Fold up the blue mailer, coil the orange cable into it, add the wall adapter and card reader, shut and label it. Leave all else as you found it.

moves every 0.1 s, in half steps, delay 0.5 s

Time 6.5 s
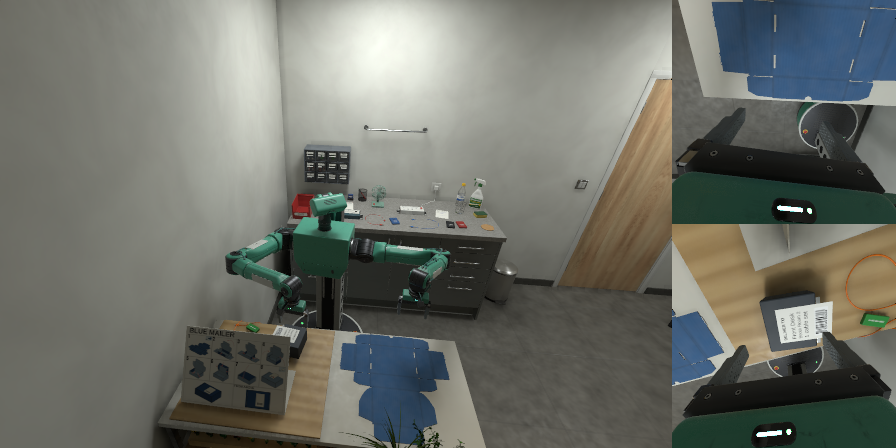C529 R455769497499600500403499523110e382727554 L590766510500600501403500523110e641738583

R498498503 L498498503
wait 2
R499500502e502498497 Le498492499
Re502496497 L499498502
hold
Re501496498 Le500488500
Re499492497 Le502484501
Re499488497 Le502480501
Re499488497 L499500504e501480503
Re499488497 Le501480503
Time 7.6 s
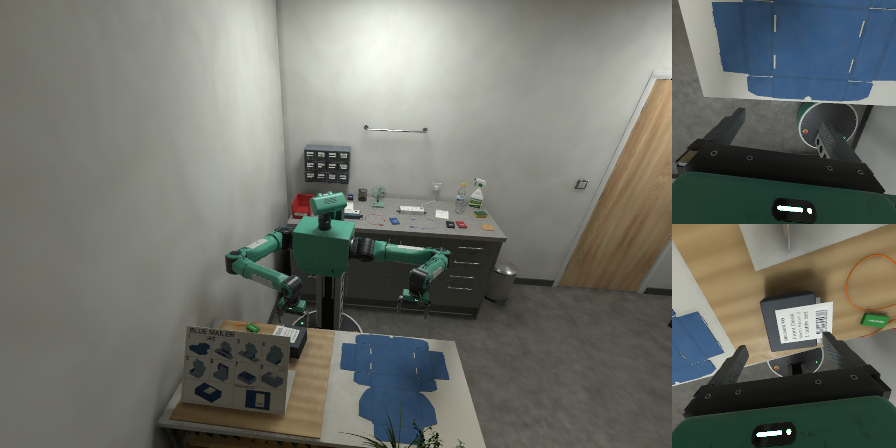C529 R455769497499600500403500523110e382726554 L590766510500600501403500523110e641737584

Re499486497 Le502476501
R498500503e499484497 Le501472503
Re499484497 Le501470503
Re499484497 L498498503e501470503
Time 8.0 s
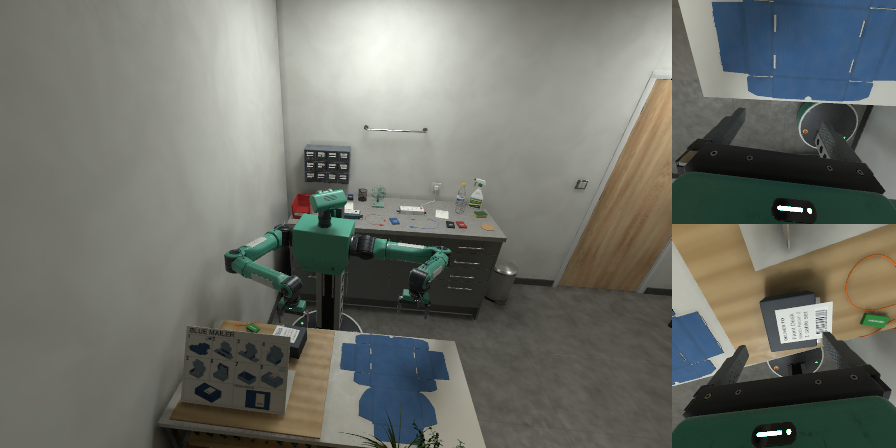C529 R455769497499600500403500523110e381723553 L590766510500600501403500523110e641734584

Re501484496 Le501468503
Re501482496 Le502464501
Re502480497 Le502462501
Re502480497 Le500462500
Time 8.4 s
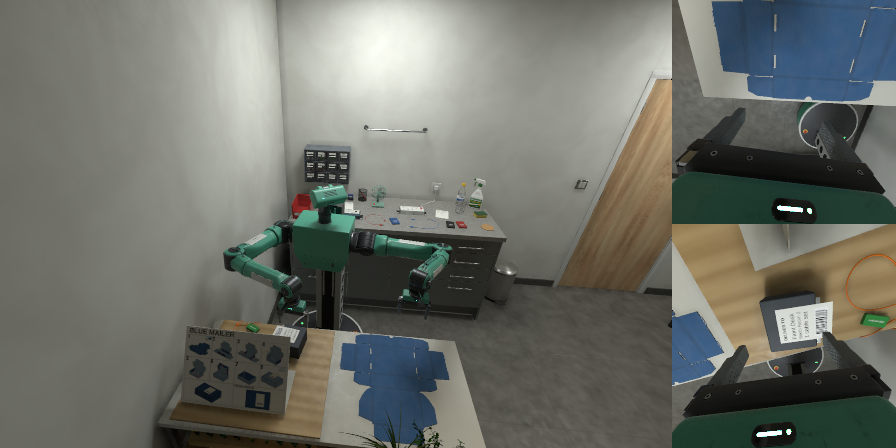C529 R455769497499600500403499523110e381720553 L590766510500600501403500523110e642729585

Re502482497 Le500462500
Re502480497 Le500460500
R499498504e502480497 L501498503e500458500
Re504480498 Le499456497
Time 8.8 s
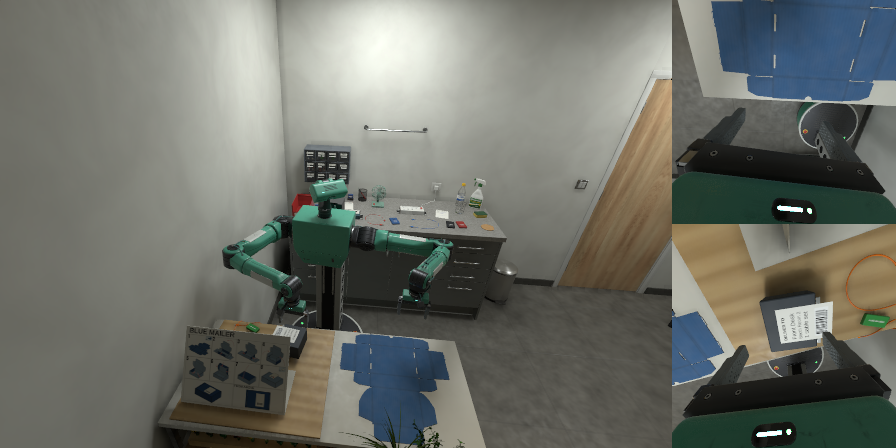C529 R455769497499600500403499523110e380716553 L590766510500600501403500523110e642723586

Re504480498 Le498454496
Re504482498 L498498503498500499500e499452494
Re504480498 Le499450494
Re504480498 Le498448492
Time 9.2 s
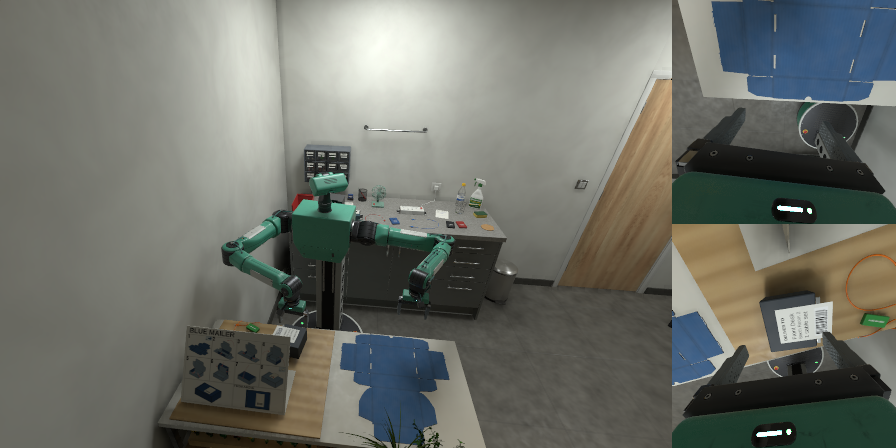C529 R455769497499600500403499523110e380711553 L590766510500600501403500523110e642716587

Re506480499 Le497446491
Re506480499 Le498446489
Re506480499 Le496446488
Re506480499 Le496446485
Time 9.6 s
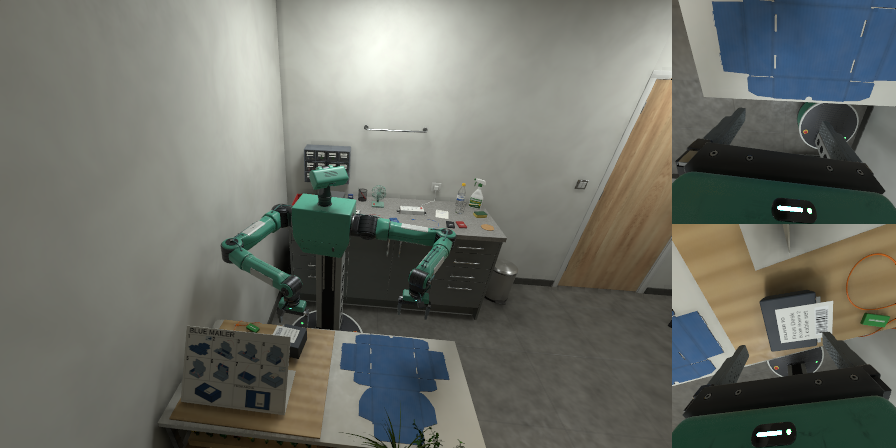C529 R455769497499600500403500523110e380707552 L590766510501600500403500523110e642707587

Re506480499 Le496446485
Re507480500 L501496503e494446484
Re508480498 Le493444481
Re508482498 Le493446481
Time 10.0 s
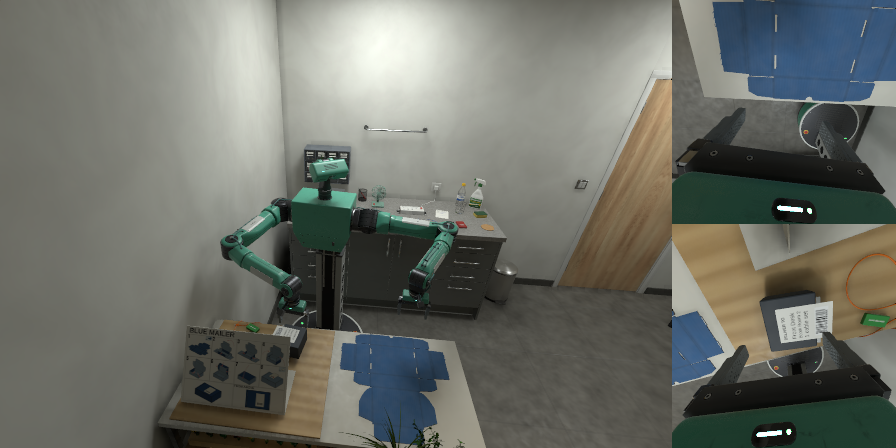C529 R455769497499600500403500523110e381702552 L590766510500600500403500523110e642697586

R498498503e507486500 Le493454481
Re506488499 L499496504e494462484
Re506490499 Le494468484
Re506492499 Le494472484
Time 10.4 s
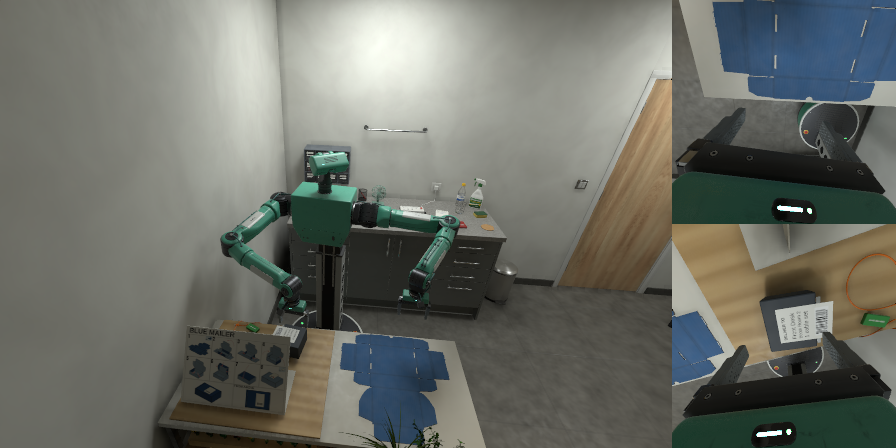C529 R455769497499600500403499523110e382698552 L590766510500600500403500523110e641686584

Re506492499 Le494474484
hold
Re506494499 L498496503e495482487
R499496504 L498494503
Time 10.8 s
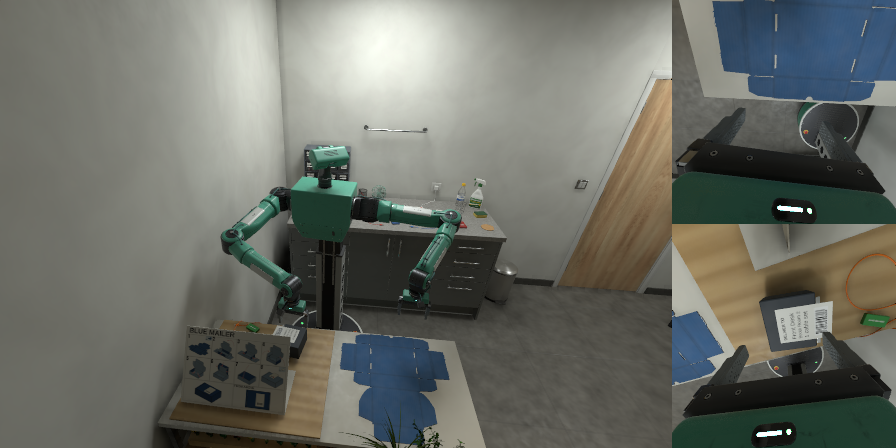C529 R455769497500600500403500523110e382695552 L590766510500600500403500523110e641679582

hold
hold
hold
hold
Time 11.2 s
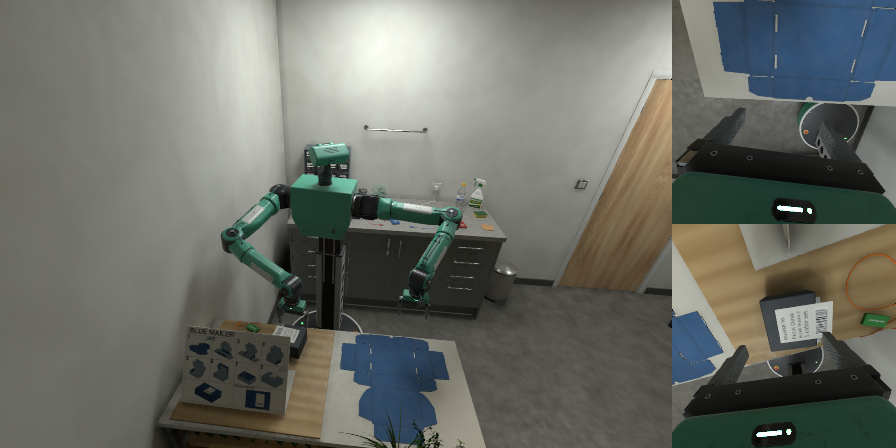C529 R455769497500600500403500523110e383693553 L590766510500600500403500523110e640675581

B501505501
B502514503
B504525506
L507502500 B505535509
B507544511
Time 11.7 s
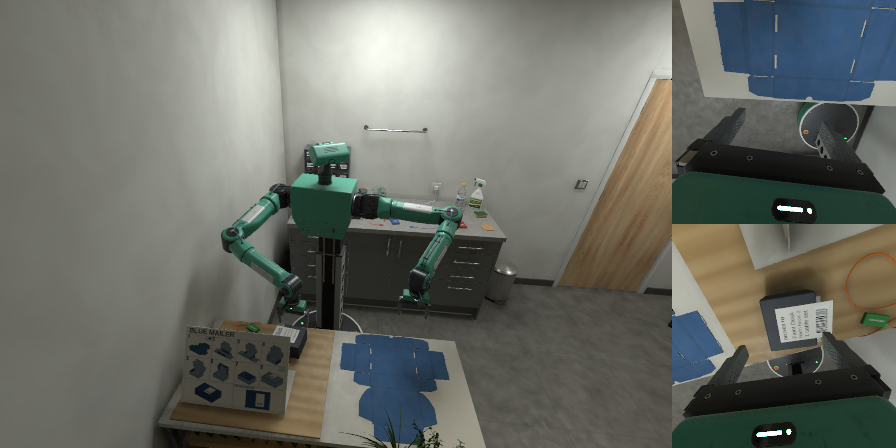C529 R455769497499600500403500523110e383693552 L590766510500600500403500523110e640675581

B508551512
R502498501 B508557513
B508561515
B509563515
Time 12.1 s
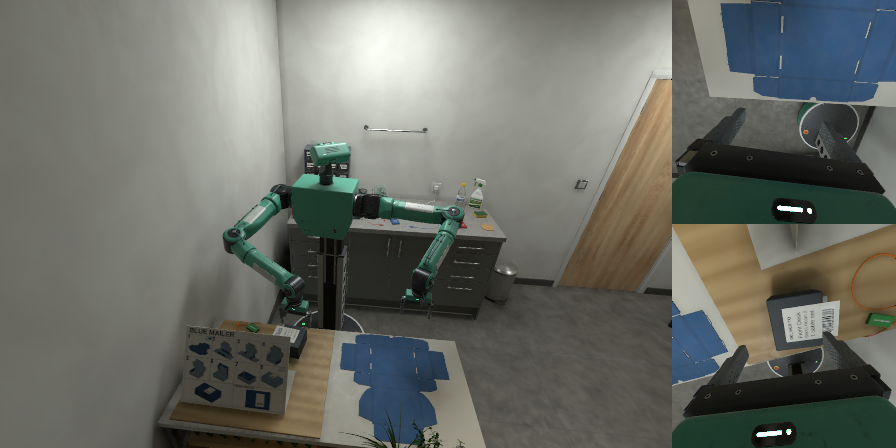C529 R462769495500600500402500522110e393693547 L597765509501600500402501522110e650675579

B509563515
B509561514
B508555514
B507549512
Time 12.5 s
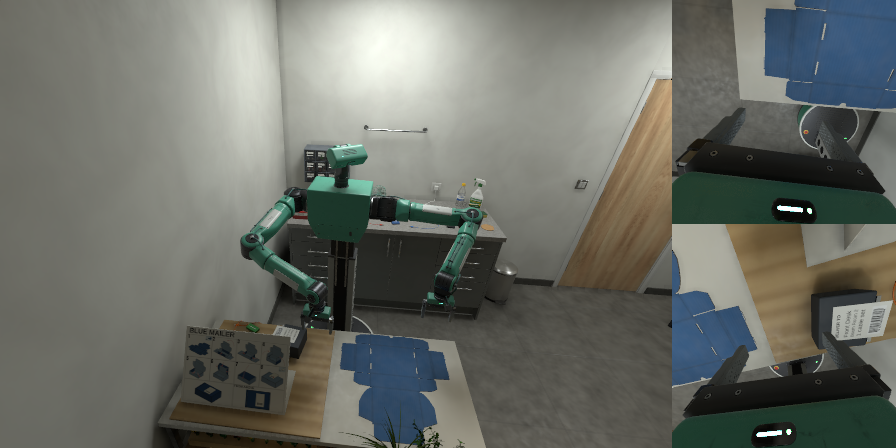C529 R490769485500600500402500518110e419693536 L624766504500600500402500518110e674675577

B506542510
B505533508
B504522506
B502511503
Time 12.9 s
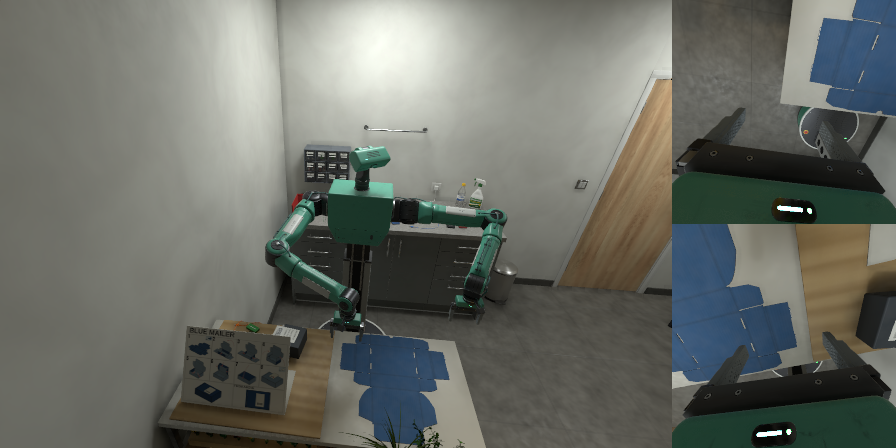C529 R521769476499600500401499514110e447693524 L655766501500600500401500514110e700675576

hold
hold
hold
hold
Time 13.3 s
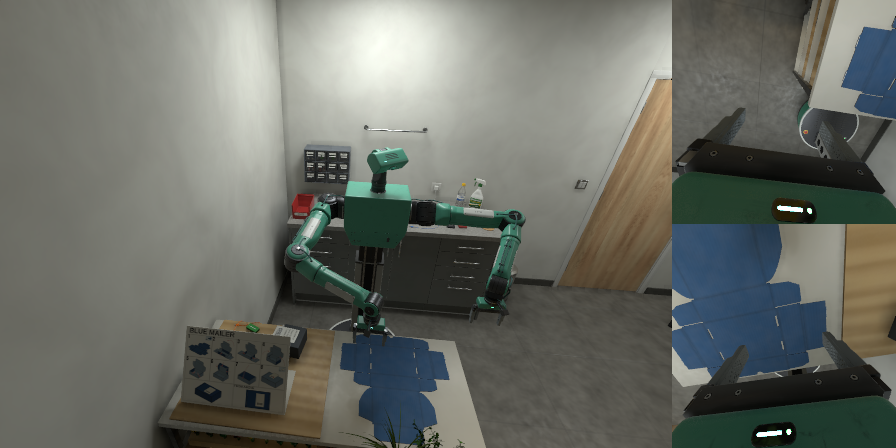C529 R541769471499600500401499511110e463693518 L673766500500600500401500511110e715675576

hold
hold
hold
hold
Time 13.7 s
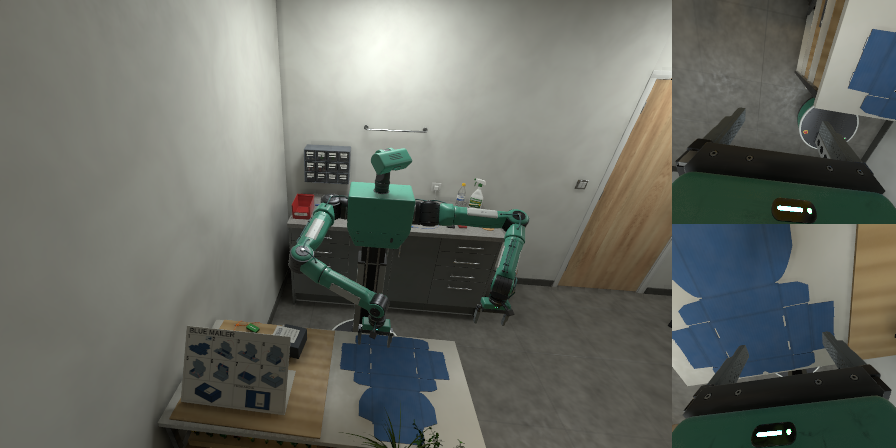C529 R542769471500600500401500511110e464693517 L674765500500600500401500511110e716675576

hold
hold
hold
L503496499
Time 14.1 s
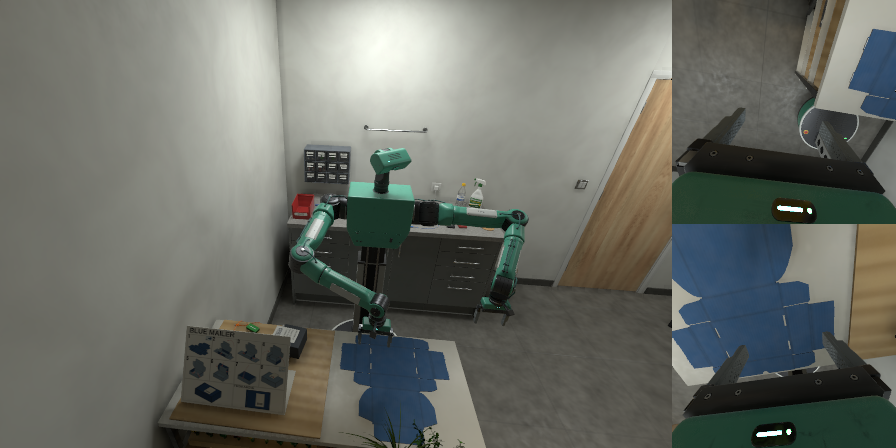C529 R543769471499600500401499511110e464693517 L675766500500600500401500511110e716675576

L506494492501500496500
L510488482501500491500
L512484472503498488500e486478452
L512480460505498486500e481480442
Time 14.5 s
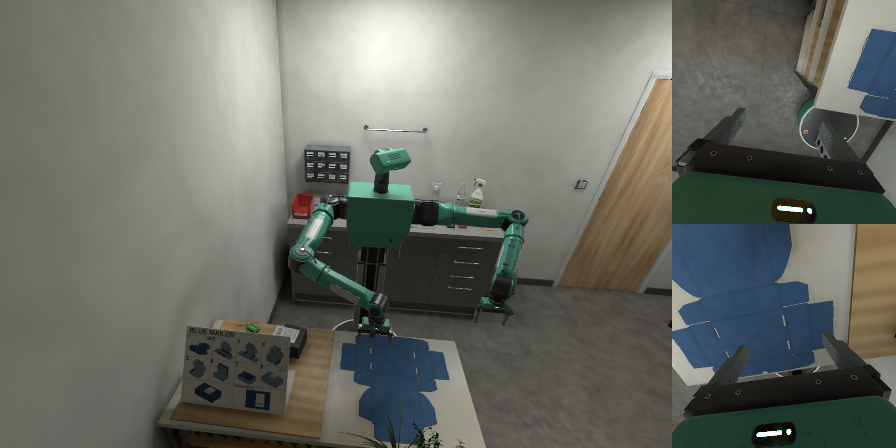C529 R542769471500600500401500511110e464693517 L675766500500600500401500511110e716675576

L509480448506500485500e474478427
L501478438504500483500e467478417
L487480431504500483500e459482410
L469482424504500483500e448492398
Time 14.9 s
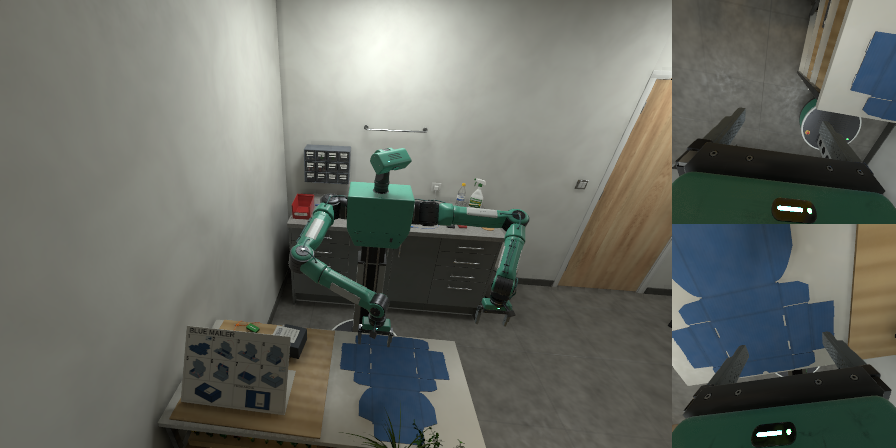C529 R543769471500600500401500511110e464693517 L677764496505600502401505511110e715672571

L449490422507500486500e441504395
L427500422508500488500e430518390
L406512425507502493500e421530391
L387524436508502496500e415548397
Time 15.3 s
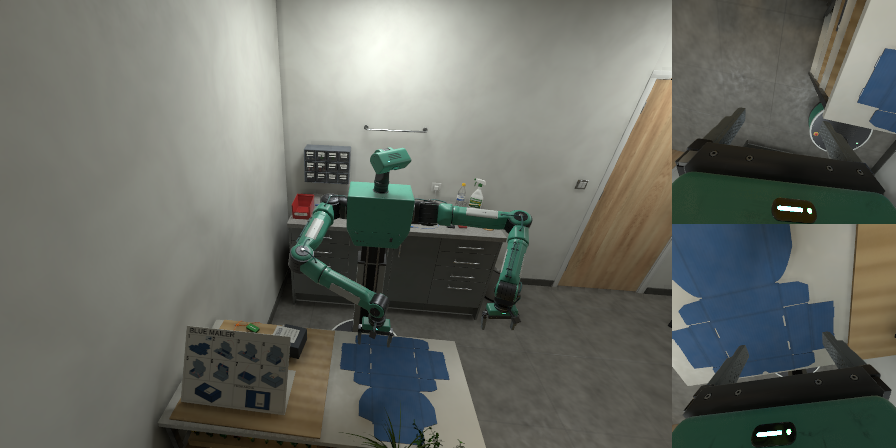C529 R543769471499600500401499511110e464693517 L678761485515599505402514511110e709668556

Re506502499 L371536449510500500500e406562403
L358548464512500503500e401576411
L352556480514500507500e397582423
L348560496518498510500e399588442
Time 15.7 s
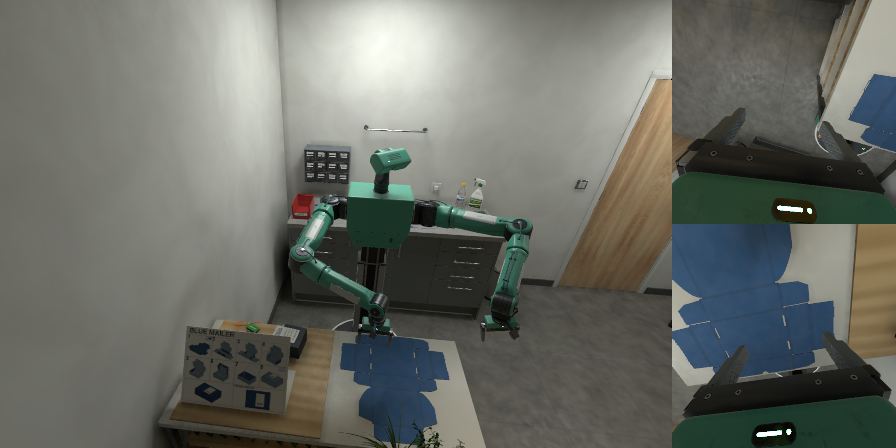C529 R542769471500600500401500511110e464693517 L664761466525596511403523512110e695671534

L348562514519496511500e397590452
L358562527521496512500e403588466
L369556537520494513500e412588480
L380552542520494513500e417582487
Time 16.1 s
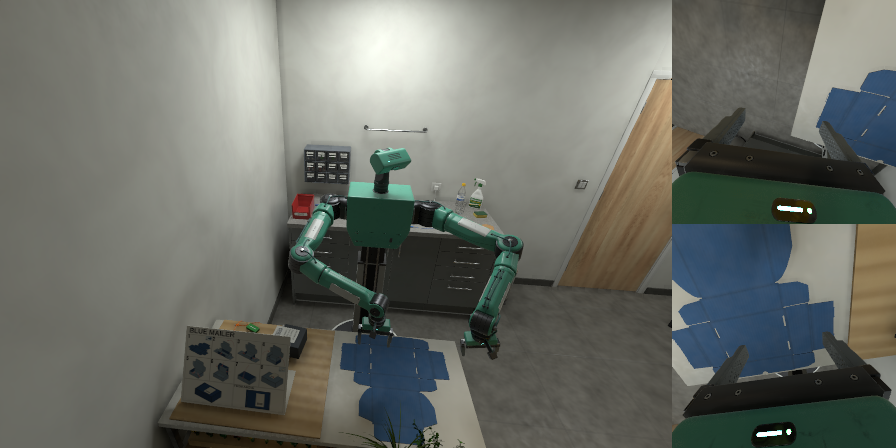C529 R543769471500600500401500511110e464693517 L639769458524595519403521514110e676685517

L399544543519496511500e424570495
L414536541516496508500e433558498
L432528536513496506500e447548503
L452518528510498507500
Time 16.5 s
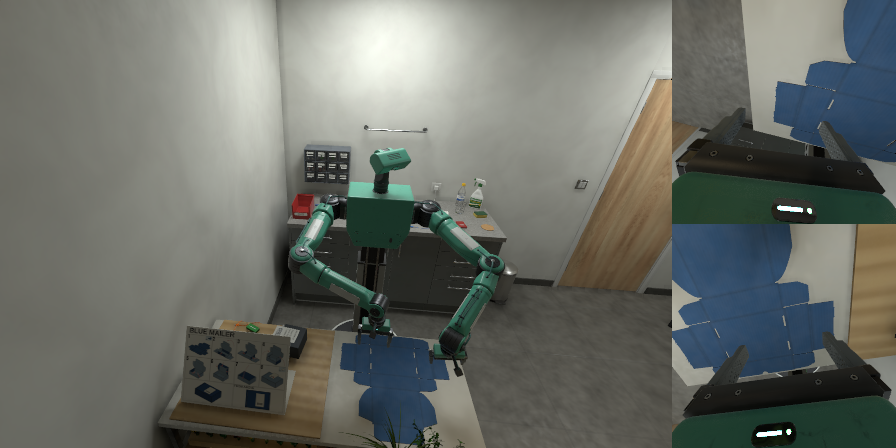C529 R542769471500600500401500511110e464693517 L609782461516593534402511514110e657703509

L473510518507498504500
hold
hold
hold
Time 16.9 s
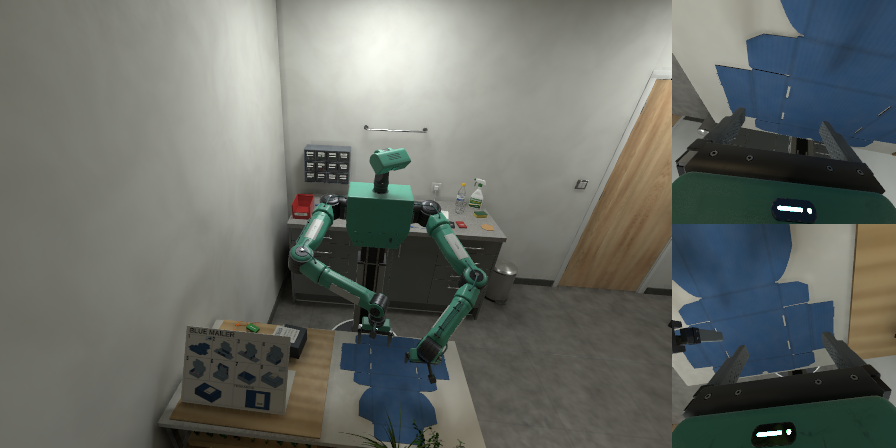C529 R542769471500600500401500511110e464693517 L589791469508588546401503511110e645715509

hold
hold
L499496504
hold
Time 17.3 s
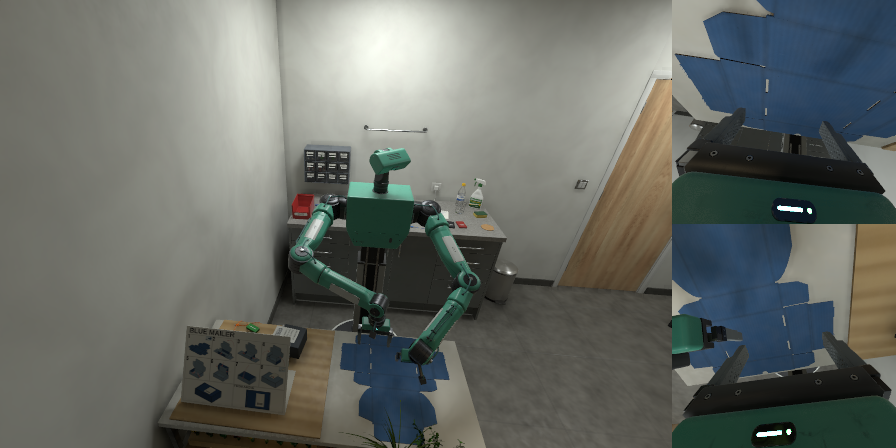C529 R542769471500600500401500511110e464693517 L584793472505586550401500510110e643718510

hold
hold
R478526497500500500460 L497506501500500500460
R452556492500500500460 L494516498500500500460
R431580487501500498460 L492522497500500500460
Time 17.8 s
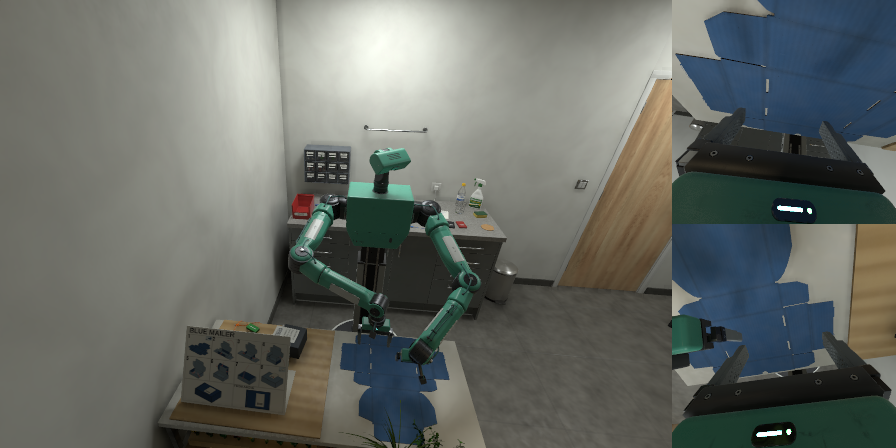C529 R542769471500600500401500511110e464693517 L584793472505587550401500510110e643717510

R424588485499500497460 L491522496498502499470
R421596485498500499460 L492522494
R424594485499500502475 L493522496500500500500
R432582486 L495520497
R443568488500500500500 L497520498
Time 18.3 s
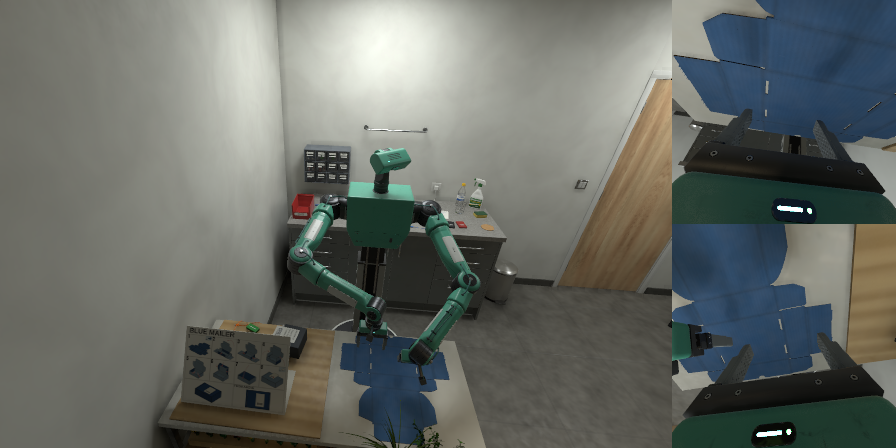C529 R537776469500600500401500511074e460698519 L584796471505586550401500510070e641719510

R467540495 L497512501
R487514501
R501496503
hold
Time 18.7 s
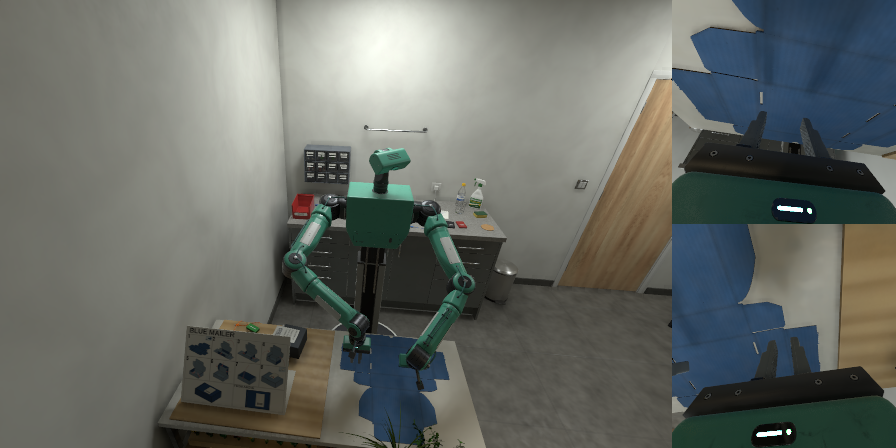C529 R521796465500600500401500511020e456707524 L582801470505586550401500511051e636721510

hold
L500498500
hold
R501496503
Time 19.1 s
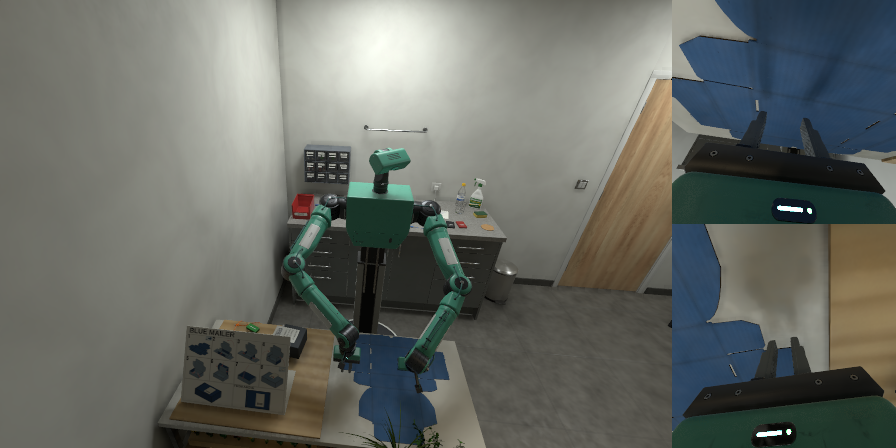C529 R514803464500600500401500511020e455709525 L581803469505586550401500511051e634722510

hold
R502496504
hold
hold
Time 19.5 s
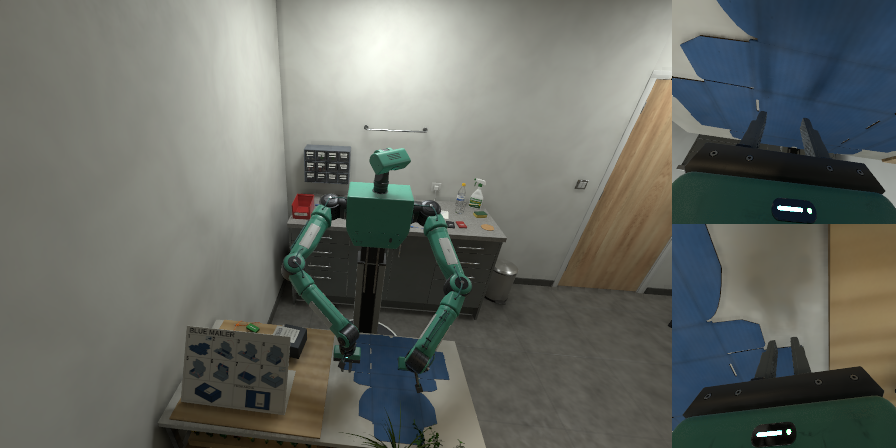C529 R515803464500600500401500511020e455709525 L581803469505587550401500511051e634722510

R503512499 L499512504
R507528497 L499526504
R509536497 L499528504
R509534497 L501522503
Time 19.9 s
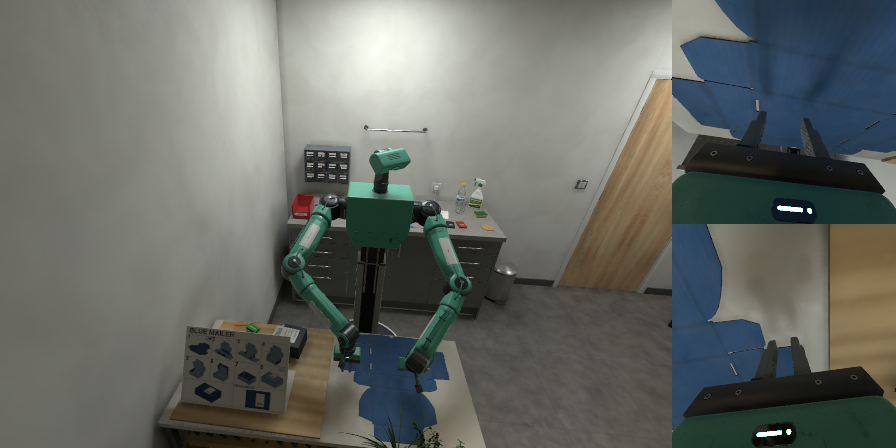C529 R515803464500600500401500511020e455709525 L581803469505587550401500511051e634722510

R517520497 L499520504
R526504498 L501518503
R523494498 L501520503
R514486500
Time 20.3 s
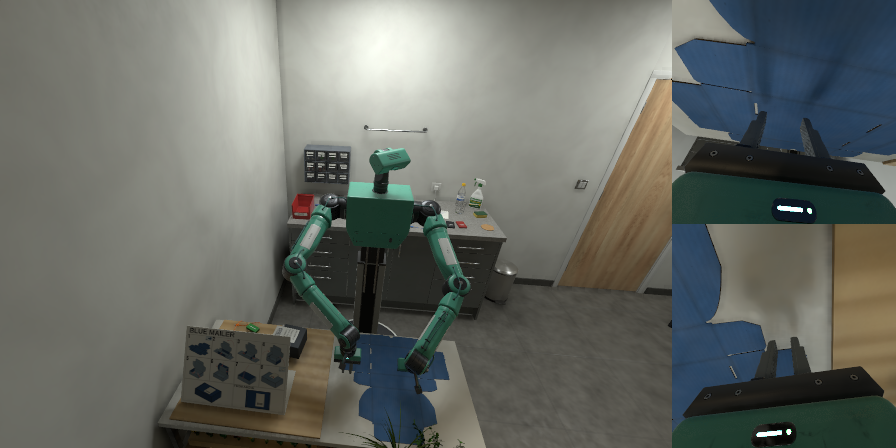C529 R516807464500600500401500511020e458712525 L581807469505586550401500511051e632724510

R516476498 L499520504498500499500
R517468500
R523462498
R528458497499500497508
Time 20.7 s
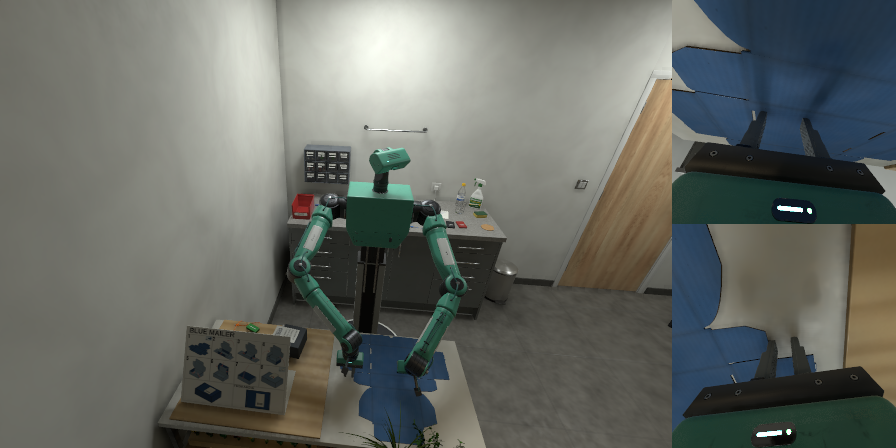C529 R518810463499600500401499511019e462714524 L581808469505586550401500511050e630724510

R534460496
R543462497501498496516
R546470497
R553482497499498497515
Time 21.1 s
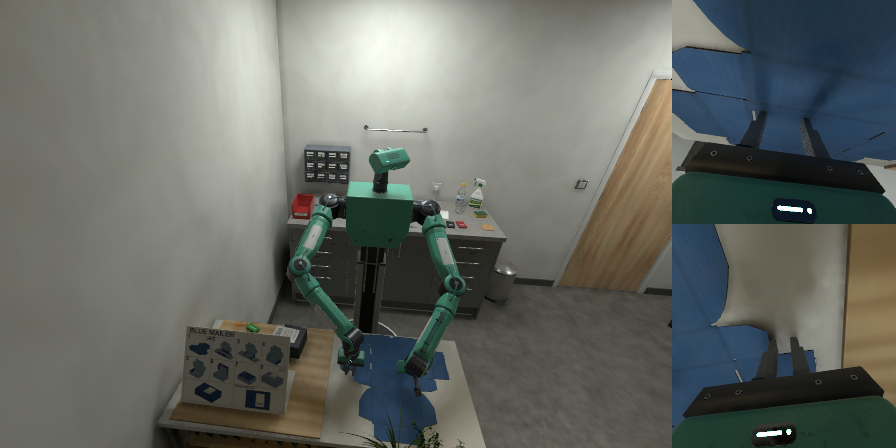C529 R519805463499600500401499511019e461711523 L581808469505586550401500511050e630724510

R551494496 L499520504
R545496494500500500509
R542500495
R544508496
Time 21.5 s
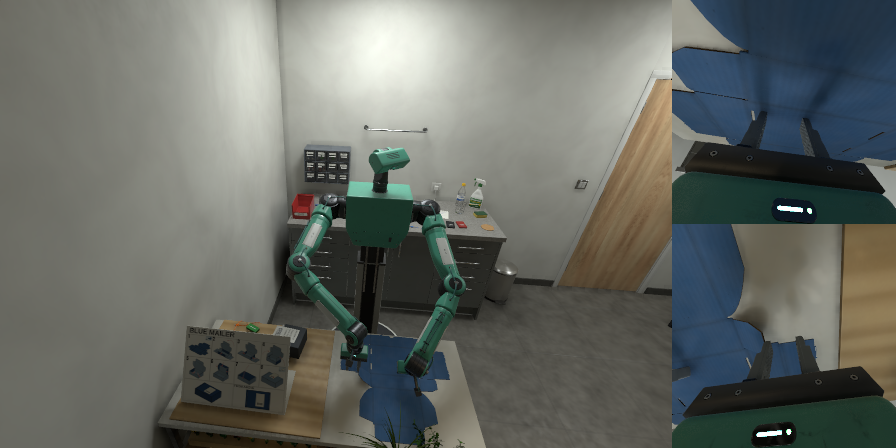C529 R523796462500600500401500511040e462707521 L581808469505586550401500511050e630724510

R547520495
R546528497
R537534496
R527536496
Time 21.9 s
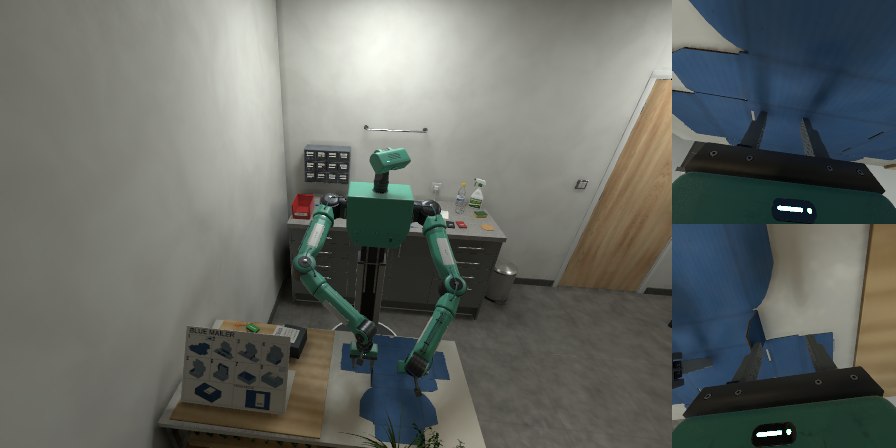C529 R533794461500600500401500510064e469707519 L581808469505586550401499511050e630725510

R518536498
R512534501
R506526499
R501514506500502500466
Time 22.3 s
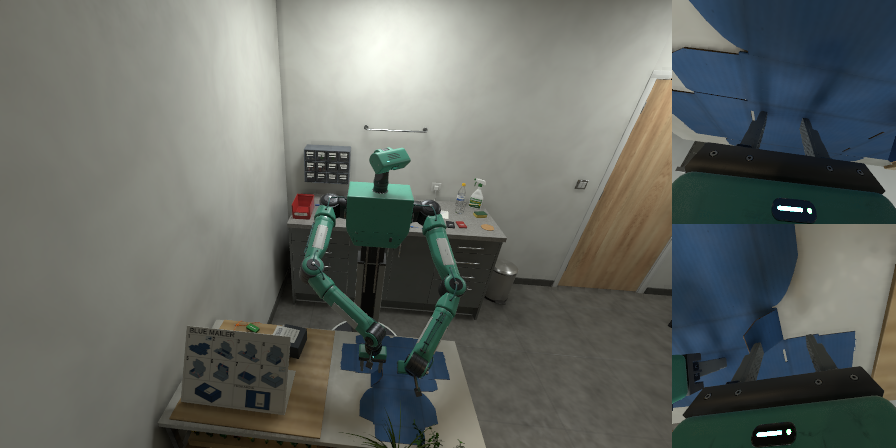C529 R543800461500600500401500510064e479711518 L581808469505586550401499511050e630724510

R503488538500504500500
R507468575500508500460
R520460596500518500470
R532466596500532500500
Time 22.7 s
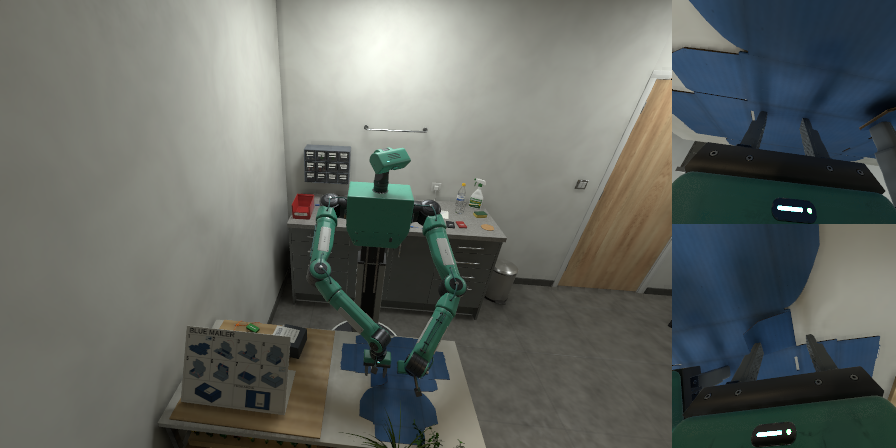C529 R546807460500600500401500510064e484715519 L581808469505586550401499511050e630724510

R547476595502548501500
R557486591502562501500
R562494590502570501500
R562496587500576500500
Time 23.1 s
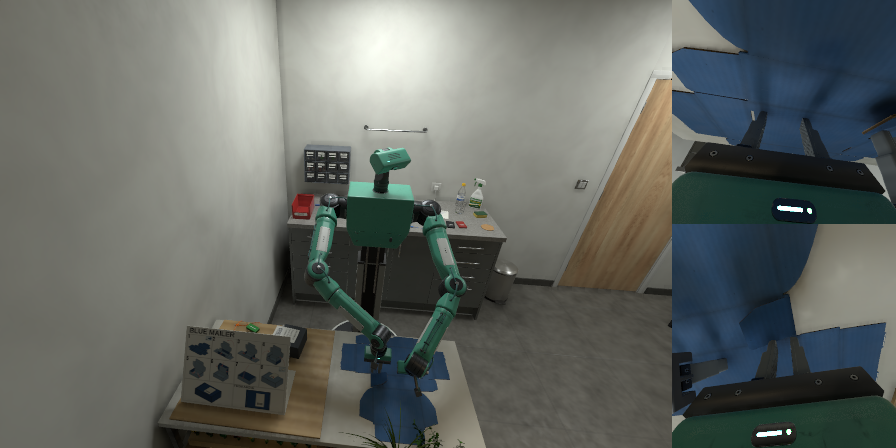C529 R548803470500600500401500514000e476712519 L581808469505586550401499511050e630724510

R561500585500580500500
R559504581501582498500
R558512578501582498500
R557518577502584501500
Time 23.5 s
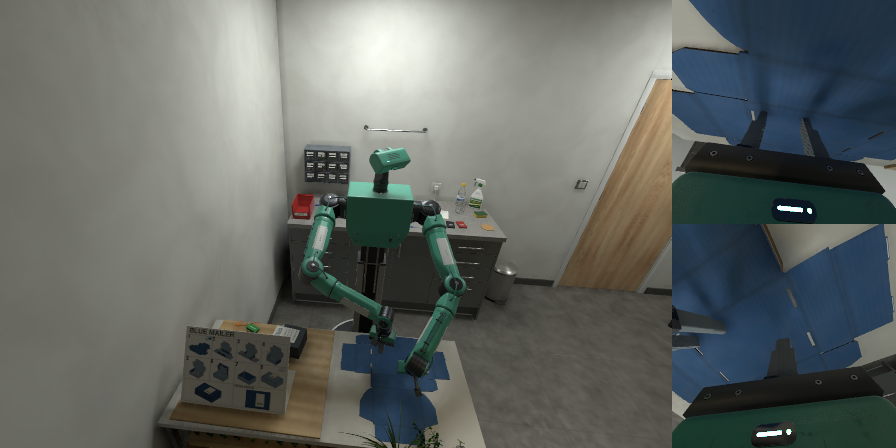C529 R559799492500600500416500554000e476714520 L581808469505586550401499511050e630724510

R554520573502584501500
R550518565500578500500
R532512541500550500500
hold
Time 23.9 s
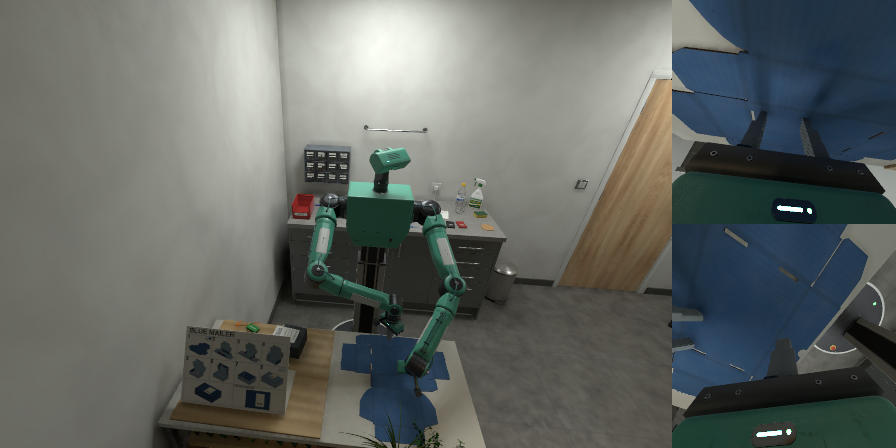C529 R572800509500600500460501592000e483722522 L581808469505586550401499511050e629724510

hold
hold
R497500501500500500500
R498502499
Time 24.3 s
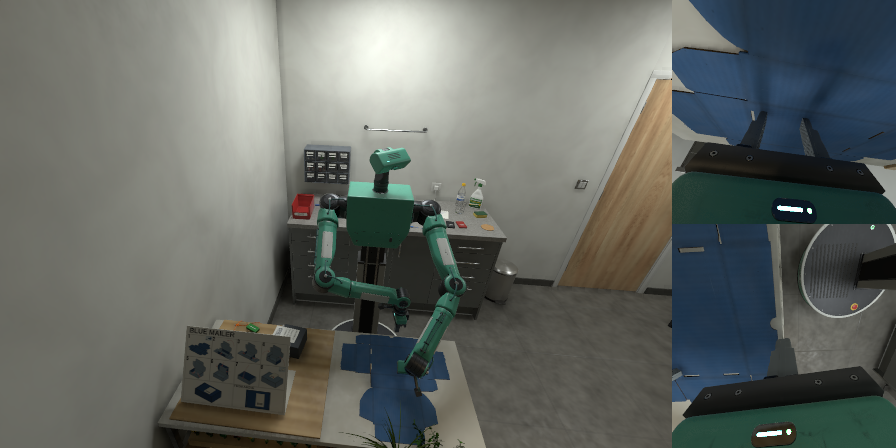C529 R582803522500600500509500600000e491731527 L581808469505586550401499511050e629724510

R498516489
R497530479
R497534483
R498532492
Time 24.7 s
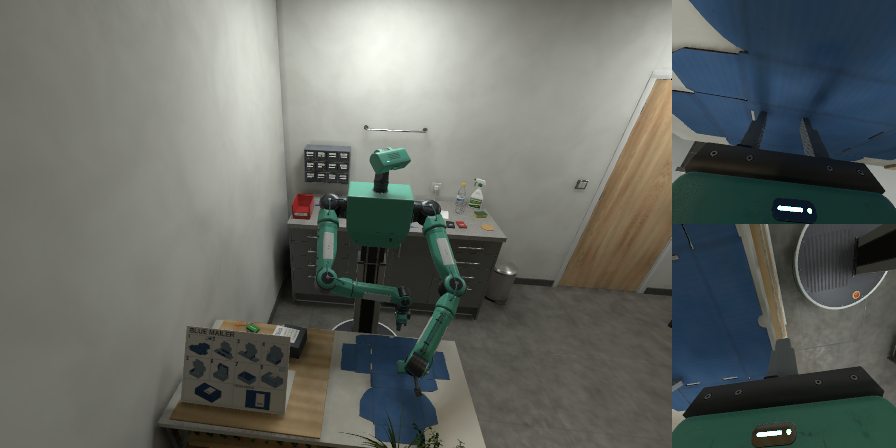C529 R582803522500600500510500599000e491731527 L581808469505586550401499511050e629724510

R498520499
hold
hold
R498506489
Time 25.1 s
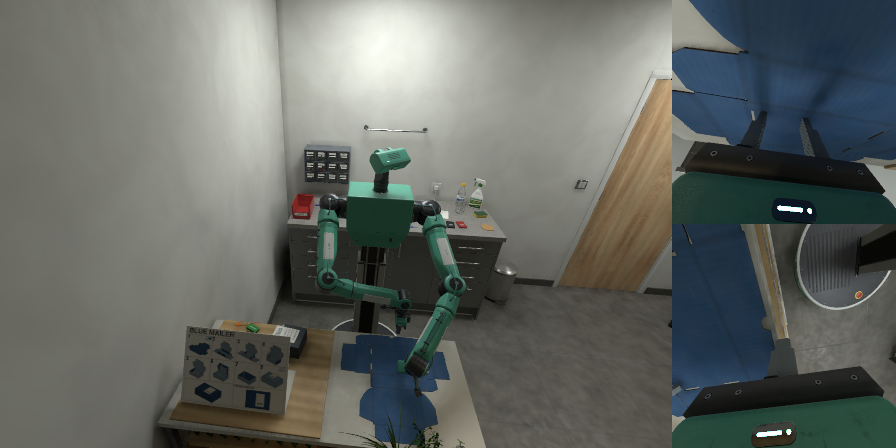C529 R582808519500600500510500599000e492733528 L581808469505586550401499511050e629724510

R498504482
R497498479
R497490486
R497480486498500499500
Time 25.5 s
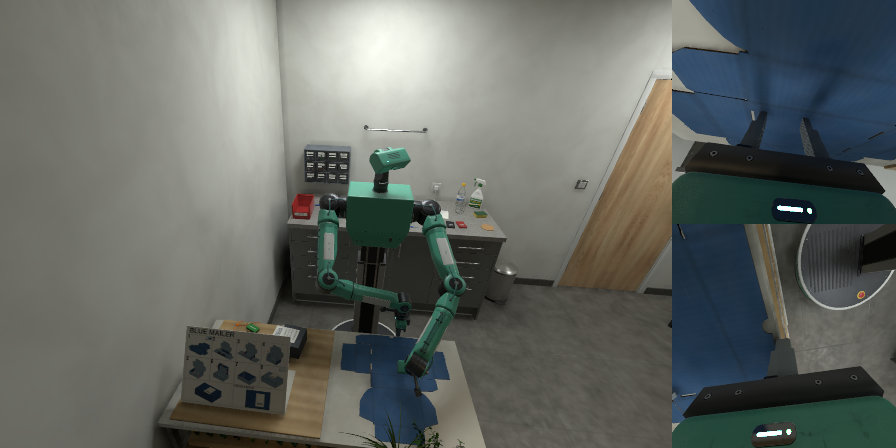C529 R581810519500600500510500599000e492733528 L581808469505586550401499511050e629724510

R497472486
R497466483
R497462479
R497462469
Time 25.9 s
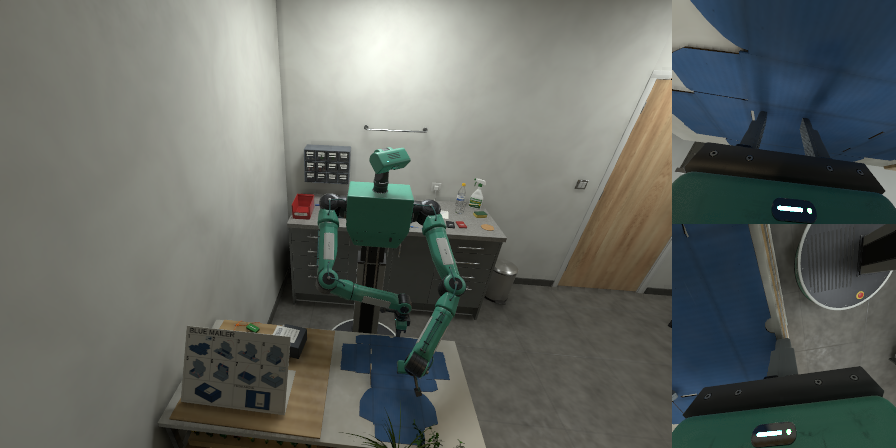C529 R581810518500600501510499599000e492733528 L581808469505587550401499511050e629724510

R495464458
R493470447
R492478444
R491488438493502500500
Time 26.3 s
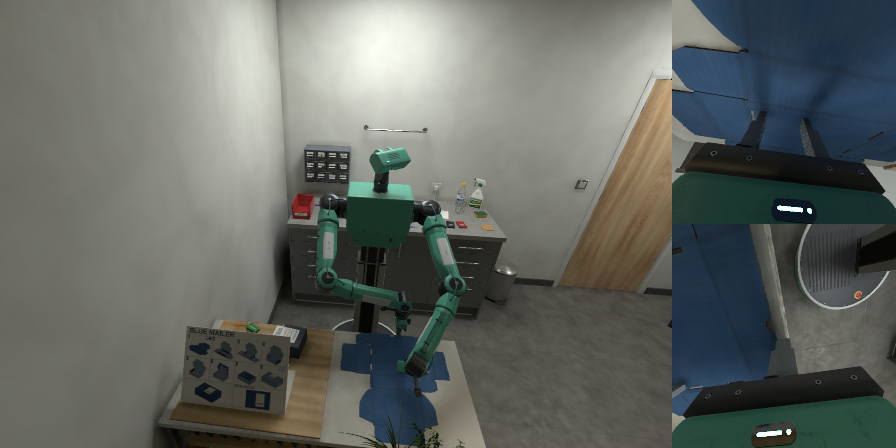C529 R581804516500600502510498600000e491730526 L581808468505587549401499511050e629724510

R491502438490502500500
R490510443484500502500
R493514447479500503500
R493520454476500503500
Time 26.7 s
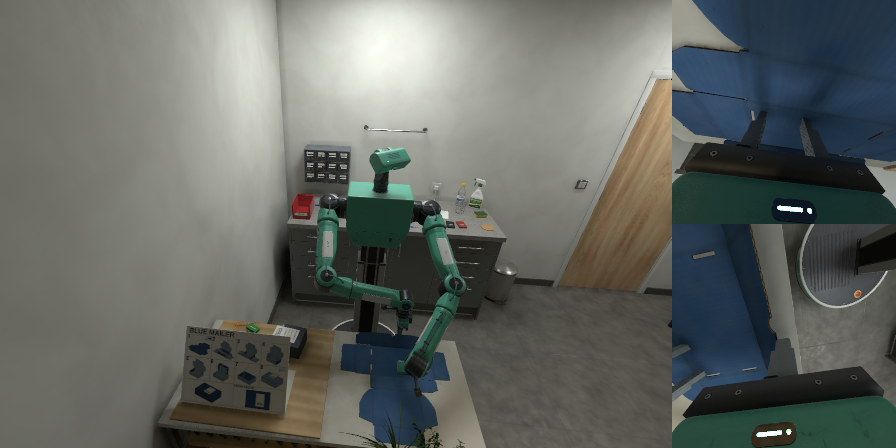C529 R581796508500600501510499600000e491726524 L581808468505587549401500511050e629724510

R494528459476500503500
R495532468479500503500
R495532475482502502500
R497528483487500501500
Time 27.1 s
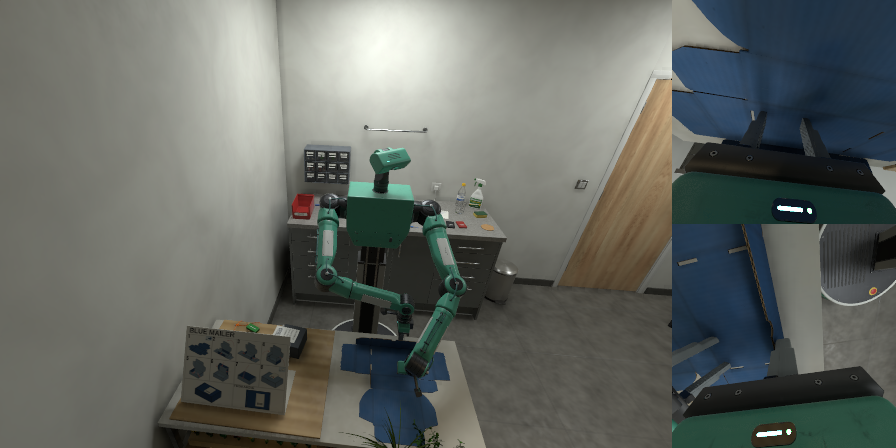C529 R580798498500600492510508599000e491724522 L581808468505587549401499511050e630724510

R495524487494498501500
R489486498508486503500
R483444510521470505500
R465428523524454504500
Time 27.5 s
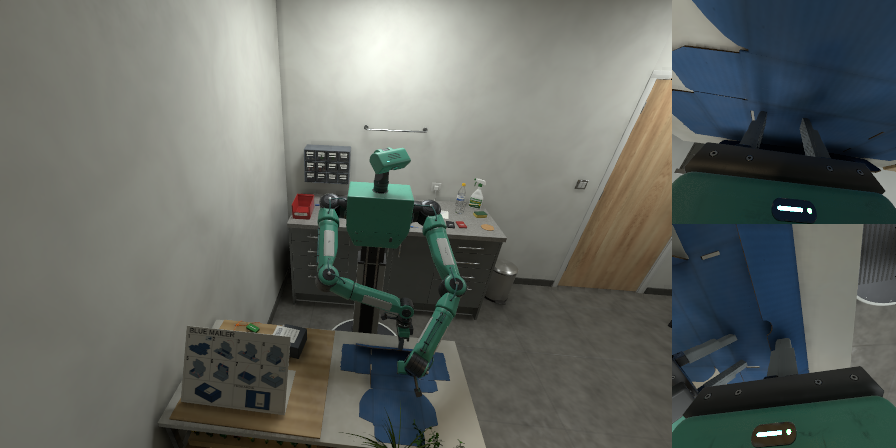C529 R579802492498597478510522597000e493724523 L581808468505587549401499511050e630724510

R449436536521440505500
R434462545517428504500
R424480548512420503500
R419492549509416504500
